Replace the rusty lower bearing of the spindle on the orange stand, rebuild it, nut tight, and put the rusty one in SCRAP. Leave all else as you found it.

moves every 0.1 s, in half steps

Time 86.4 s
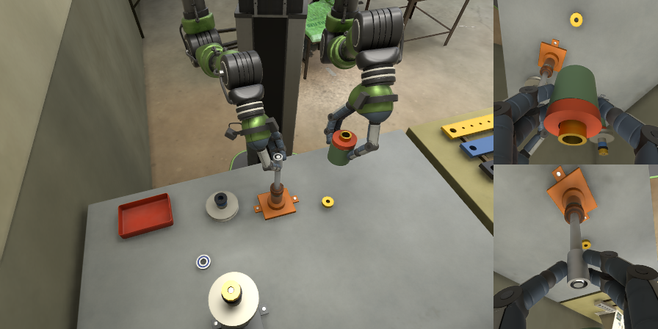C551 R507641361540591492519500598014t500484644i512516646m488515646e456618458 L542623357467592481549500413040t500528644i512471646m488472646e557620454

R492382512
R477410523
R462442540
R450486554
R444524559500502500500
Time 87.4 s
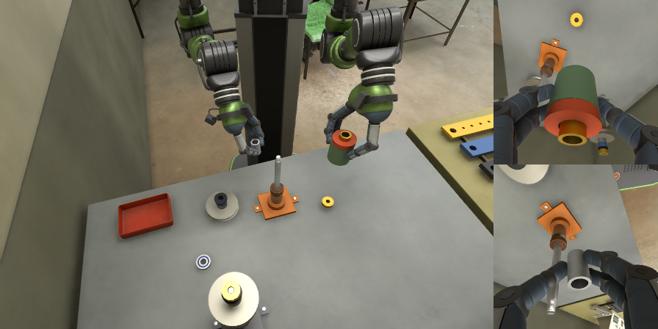C551 R493644375540591492522499598014t500484644i512516646m488515646e449620474 L542623357467592481549500413040t500528644i512471646m488472646e557620454

R474632528500506500500
R476632530499506502500
R475632527
R478632526499506502500
R479628525
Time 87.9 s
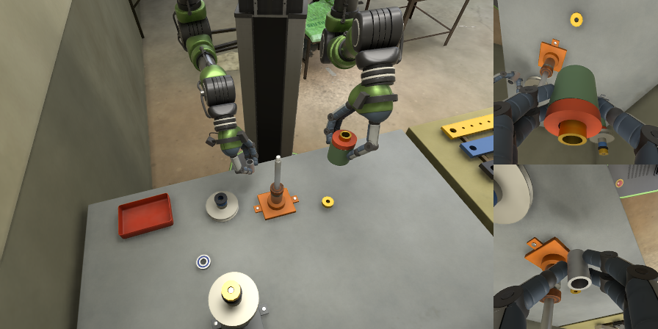C551 R488671380539592490525500597014t500484644i512516646m488515646e446619485 L542623357467592481549500413040t500528644i512471646m488472646e557620454

R485612519
R488592514498502499500
R495566508
R497546505
L501496503
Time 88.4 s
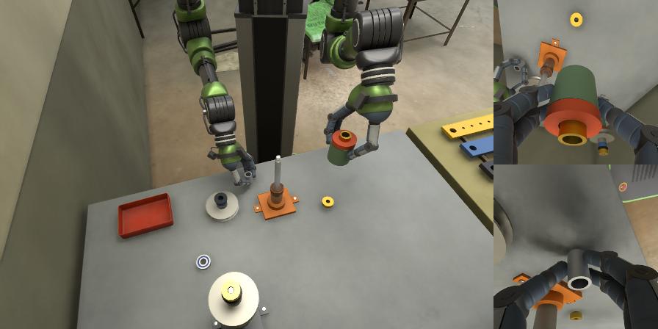C551 R487687382539591489526500597014t500484644i512516646m488515646e445619487 L542623357467592481549500413040t500528644i512471646m488472646e557620454

R499510502
R499502502
hold
hold
Rt500504499i500496499m500497499
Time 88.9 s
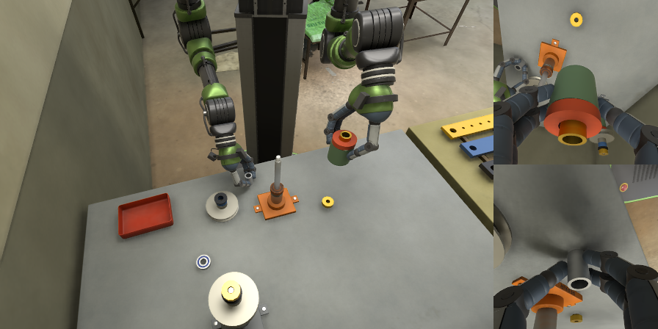C551 R487688382539591489526500597014t500484644i512516646m488515646e446619486 L542623357467592481549500413040t500528644i512471646m488472646e558620454

R501498503t500501500i500500501m500499500
Rt500499500i500501500m500502500
R501494503t500497500i500503500m500503500
R499482502t500496500i500504500m500504500
R500464500t500491500i500509500m500509500
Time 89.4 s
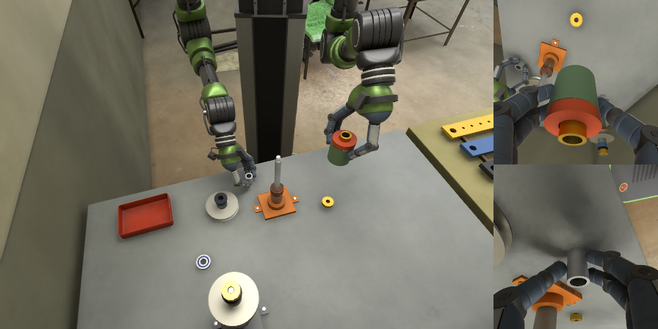C551 R487687382539591489526500597020t500481645i512519647m488518646e445619487 L542623356467592481549500413040t500528644i512471646m488472646e557620454

R502444489502498501500t500484500i500516500m500516500
R505432474501496503500t500485500m500515500
R513430444501494506500m500511500
R522438419503492507500t500495500
R543448409502490508500
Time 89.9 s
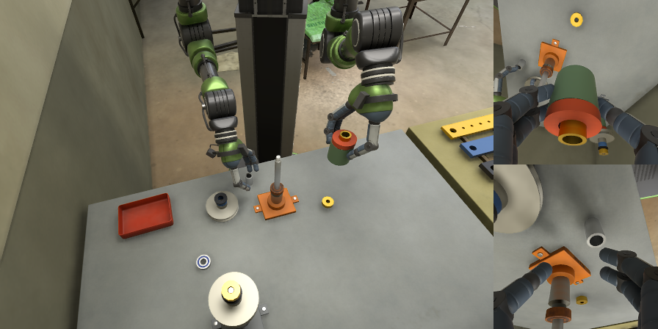C551 R489674373537592491523500597053t500464645i512535647m488535646e447620480 L542623357467592481549500413040t500528644i512471646m488472646e557620454

R563462415502490508500i500501500
R580474437500492507500
R581486460501494506500
R573492481501496503500
R557496490
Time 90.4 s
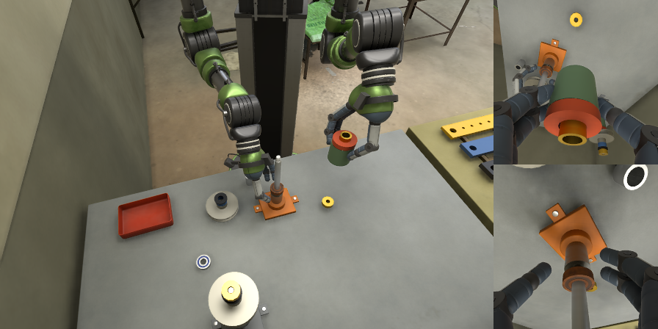C551 R503671362533594494518500598054t500464645i512535647m488535646e454619464 L543623356467592481549500413040t500528644i512471646m488472646e557620454

R537498495
hold
hold
hold
hold
Lt500467488i500531488
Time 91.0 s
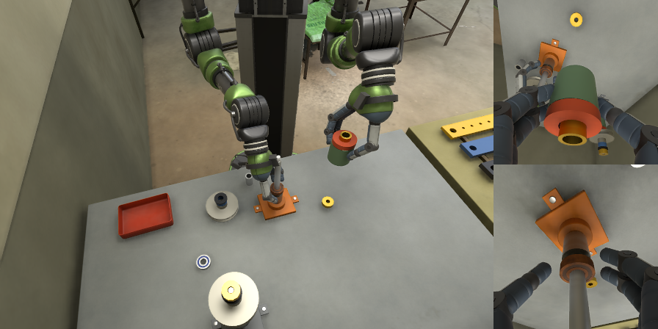C551 R506671362534594494518500598054t500464645i512535647m488535646e455618461 L542623356467592481549500413040t500528644i512471646m488472646e558620454

hold
R498498503
hold
hold
Rt500508501i500491500m500492501
R502498501t500512501i500488500m500488501
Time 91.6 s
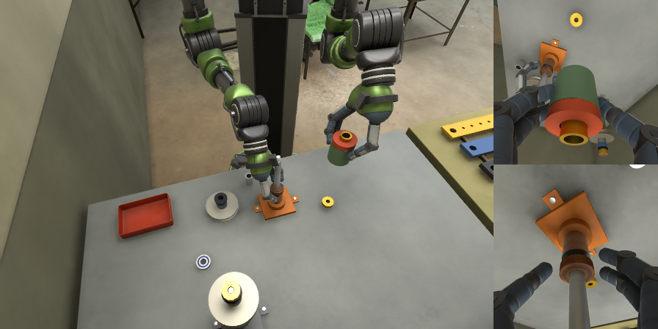C551 R506671362534594494518500598048t500467646i512532647m488532647e455618461 L542623356467592481549500413040t500529645i512471646m488472646e558620454

Rt500512500i500488500m500488500
R502498501498500499500t500512500i500488500m500487500
R501498503t500510497i500493498m500493498
Rt500522491i500483494m500483494
Rt500534482i500474488m500473488
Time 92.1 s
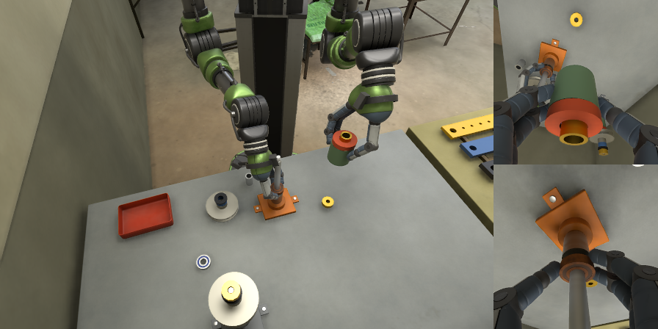C551 R507671361534594494518500598029t500477645i512523647m488523647e455619461 L542623356467592481549500413040t500529645i512471646m488472646e557620454

R501496503t500535480i500472487m500472487
R501488503t500536481i500471488m500470487
R499480504t500534482
R499470504i500473488m500469487
R499462504
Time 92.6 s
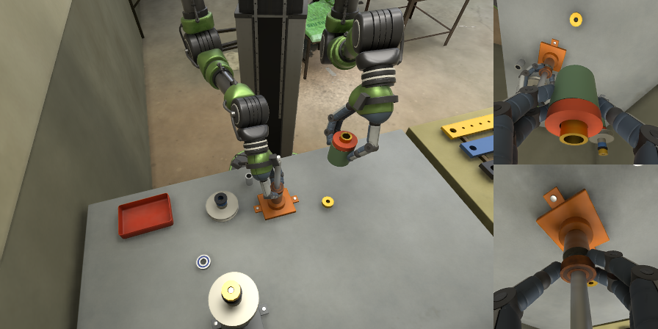C551 R507670361534594494518500598027t500478644i512521646m488523646e455619462 L542623356467592481549500413040t500529645i512471646m488472646e557620454

R499454504
R499446504
R499424504
R499400504
R499378504
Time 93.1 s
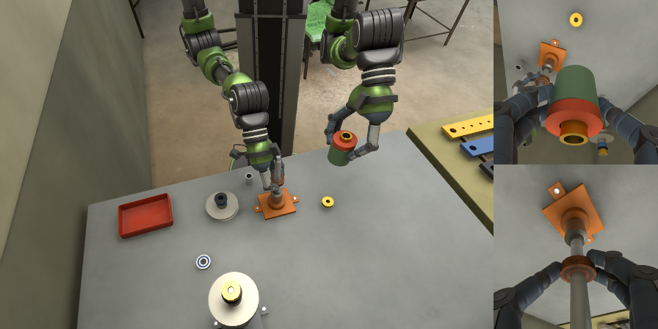C551 R507658361534594494518500598027t500478644i512520646m488523646e455618461 L543623356467592481549500413040t500529645i512471646m488472646e558620454

R499360504
R499352504
R498354506
R486364507
R467390510501502503500i500477489
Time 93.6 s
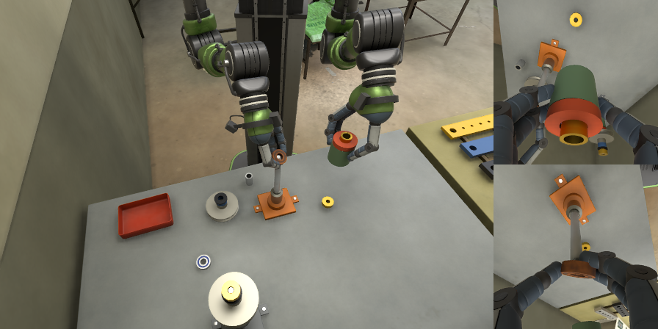C551 R506635361534594494518500598023t500478644i512512644m488524647e458617456 L543623356466592482549500413040t500529645i512471646m488472646e558620454

R434414514499508504500
R404444523501514506500t500533482i500485493
R385512525503518509500t500483510i500515508m500510506
R380548519505522511500
R397560514504520512500i500513506
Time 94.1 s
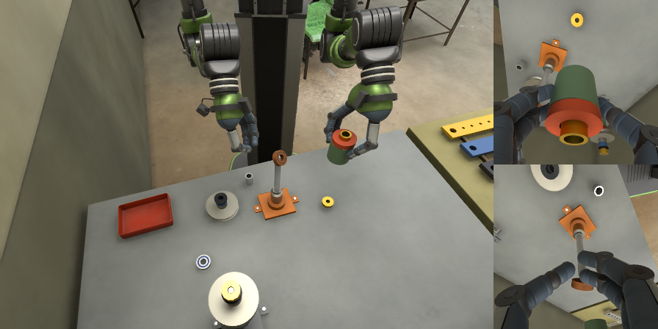C551 R487630365529595492528500596009t500487643i512513646m488513646e455618458 L542623357467592481549500413040t500529645i512471646m488472646e557620454

R432542508m500506502
R470520506501508506500t500497501
hold
hold
hold
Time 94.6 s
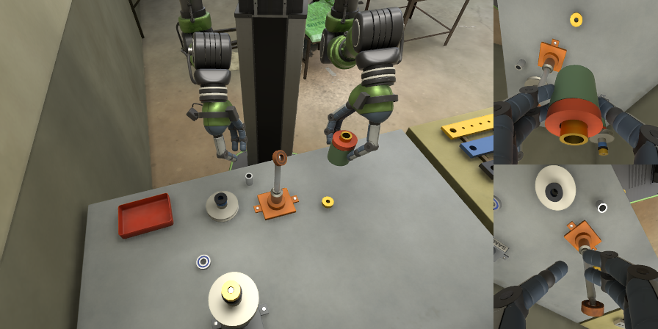C551 R482634365525596491533500594017t500482645i512516646m488517647e452619462 L543623357467592481549500413040t500529645i512471646m488472646e557620454

R508498503501500506500t500498500i500502500m500502500 L511496502500498500500
R518498502504502512500t500490500i500511500m500510500 L525496502500494500500
R531498501507504522500t500482500i500519500m500518500 L546496504500490500500
R542496501511506531500t500478500i500522500m500522500 L564496504500484500500
R547494502514508538500 L578496506500478500500
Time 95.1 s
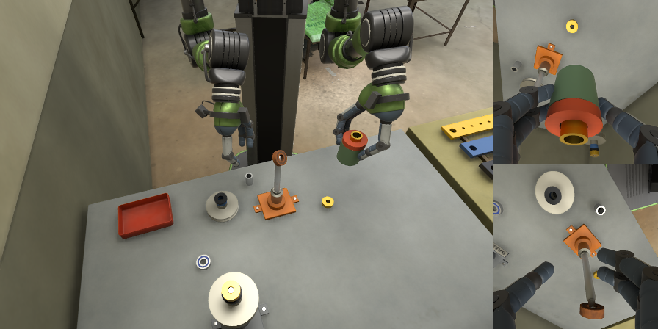C551 R486634365513599495535500594054t500463646i512535647m488535647e455618458 L549623356468592480554500416040t500529645i512471646m488472646e558620455

R550494504516508542500 L585496506500474500500
R548496503517508543500 L587496507500472500500
R545496501517508543500 L585496506498472499500
R543498500517508543500 L583494505498474499500
R542498499519508541500 L579494504499476497500
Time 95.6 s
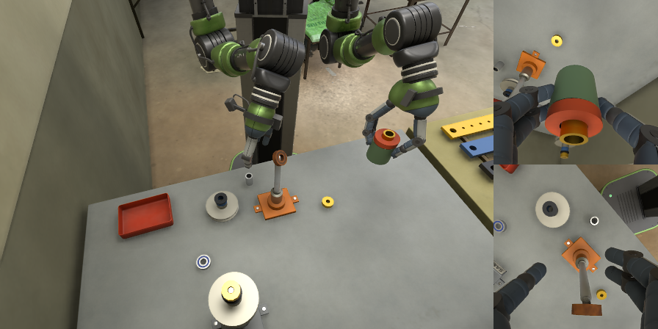C551 R494634365485599507540500592066t500458645i512541646m488541647e466613446 L567623357472592474568500427040t500529645i512471646m488472646e558620455

R543500497519508541500 L567494503501482498500
R542500494519508541500 L552496505501486498500
R544502491520508542500 L531496504
R544502488520508542500
R545504486520508539500
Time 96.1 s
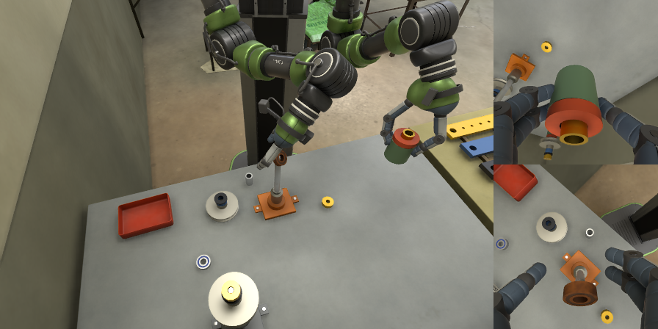C551 R503634363458588521545500589066t500458645i512541646m488541647e480605435 L575623357474592472574500432040t500529645i512471646m488472646e559620454

R542504484516506534500 L499494504
R539504485512504525500
R533504486507502514500
R523502491
hold
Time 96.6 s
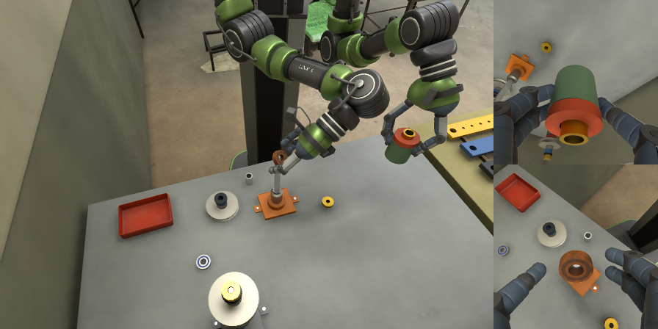C551 R510635360447580529547500588066t500458645i512541646m488541647e491594426 L576623357474593472574500432040t500529645i512471646m488472646e559620454

hold
hold
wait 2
R496502502501500503500t500508500i500492500m500492500
R495504504502500504500t500512500i500488500m500488500
R493504503t500512500i500488500m500488500
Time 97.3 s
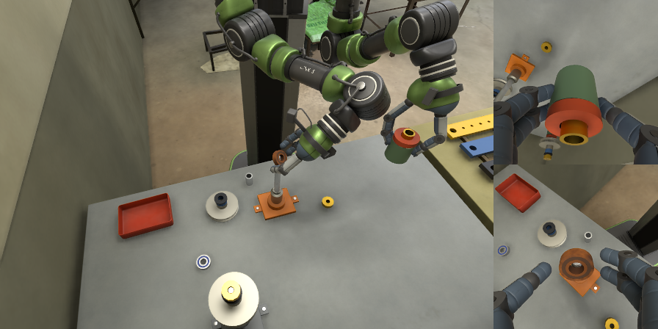C551 R510636360446579529547500588050t500466645i512533647m488533647e492593426 L575623357474593472574500432040t500529645i512471646m488472646e559620454

R495502504502500504500t500512500i500488500m500488500
Rt500512500i500488500m500487500
R498498503t500511500i500489500m500489500
Rt500502499i500498499m500498499
Rt500507497i500494498m500497498
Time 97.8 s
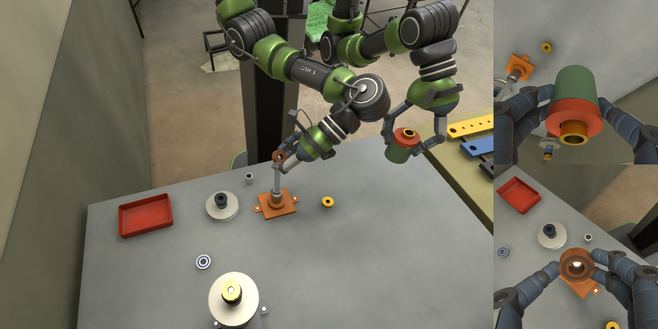C551 R509636360445578530547500588031t500475646i512525647m488522647e492592425 L575623357474593472574500432040t500529645i512471646m488472646e559620454

Rt500508496i500492497m500495497
R499496502498500499500m500495498
R499484502497500498500t500510497i500489497m500492498
R501468503492500495500
R502442501487500491500t500511497i500488497m500491498
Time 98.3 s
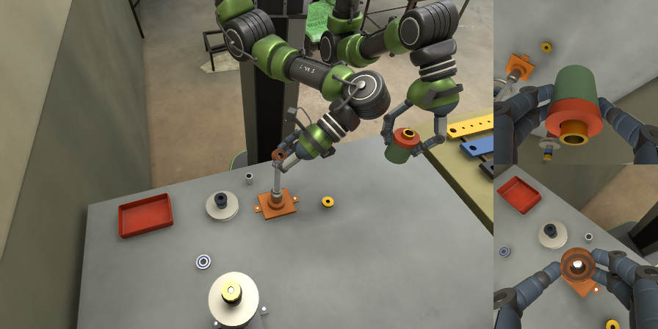C551 R509634360446579528547501588029t500477644i512525647m488522646e492593426 L575623357474593472574500432040t500529645i512471646m488472646e559620454

R499422502480502487500t500512497i500487496m500489497
R478420507476502482500t500509498i500490497m500492498
R452430511473504480500t500511497i500489497m500491498
R415456516482506481500t500513496i500488496m500490497
R386484521493508486500t500514495i500487496m500489497
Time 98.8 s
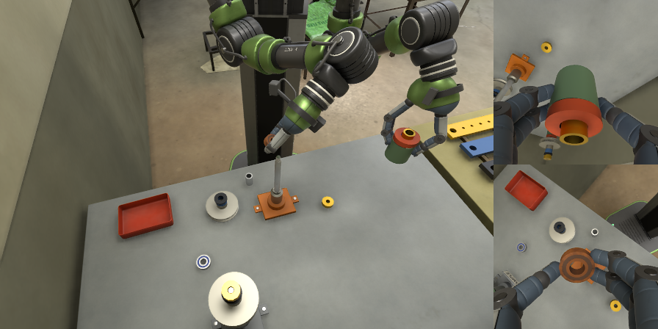C551 R505622360456588517549509587029t500477645i512524647m488522647e485600431 L576623357474592472574500432040t500529645i512471646m488472646e559620454

R370518522504508486500
R368544523507508486500 Lt500466486m500528489
R373566522505510482500
R382582523497510479500
R389594523488512475500
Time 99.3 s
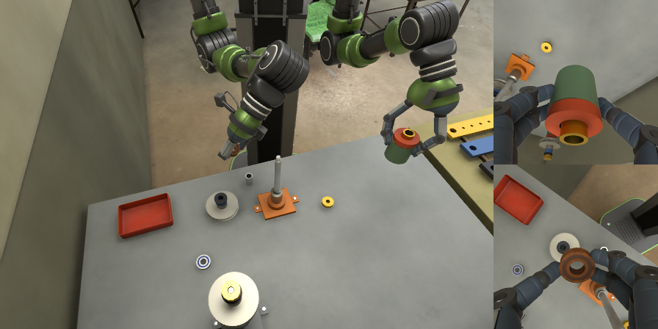C551 R478632364469593520556500583029t500477645i512524646m488522647e469610438 L575623357474593472574500432040t500529645i512471646m488472646e559620454

R396600523483512472500
R399604522480512472500
R399606522480512472500
R402608522479512474500
R402608522479512474500
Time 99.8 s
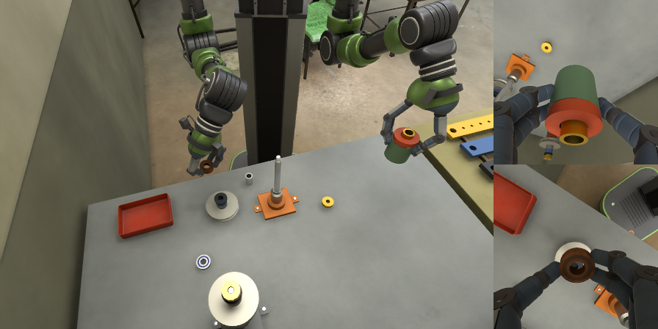C551 R459653368488599510563500578029t500477645i512524646m488522647e455617456 L575623357474593472574500432040t500529645i512471646m488472646e559620454

R405610521479510477500
R407612521479510477500
R416616519482508481500
R429620518483508482500
R448612514488506490500
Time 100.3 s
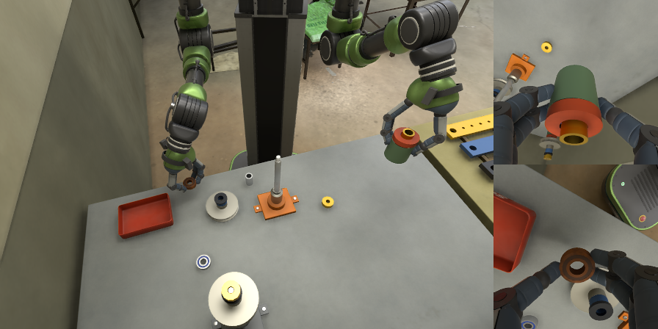C551 R444674370502600499567499574029t500477645i512524646m488522647e449620471 L575623357474593472574500432040t500529645i512471646m488472646e559620454

R470598509492504495500
R487572506
R495550504
R498528503
hold
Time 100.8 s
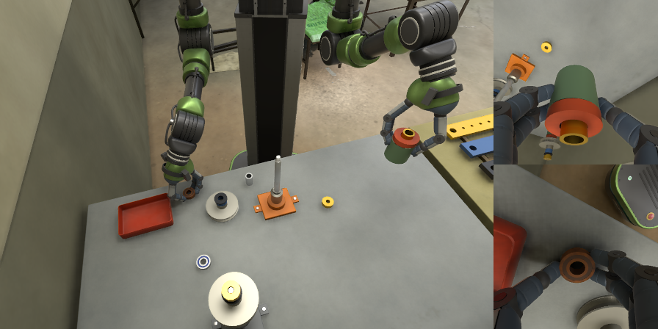C551 R440689371505600495568500573029t500477645i512524646m488522647e449620472 L575623357474593472574500432040t500529645i512471646m488472646e559620454

hold
hold
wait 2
R499502502t500507498i500493498m500495498
Rt500501500i500500501m500499500
Rt500499500i500502500m500502500
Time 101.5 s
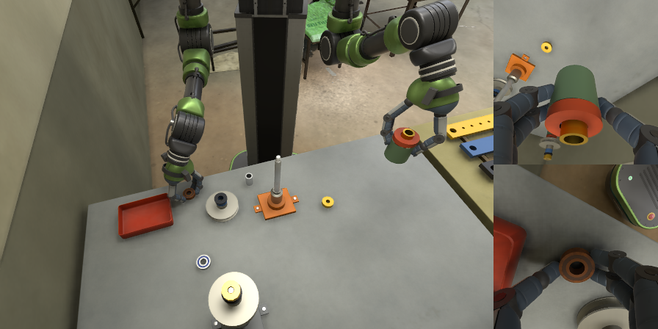C551 R440689371505600495568500573030t500476645i512524646m488522646e449620472 L575623357474593472574500432040t500529645i512471646m488472646e559620454

R501500503t500498500i500503500m500503500
R501486503t500497500i500504500m500504500
R501466503t500492500i500509501m500509500
R501444496t500489500i500511500m500511500
R504430486500498500500t500492500i500508500
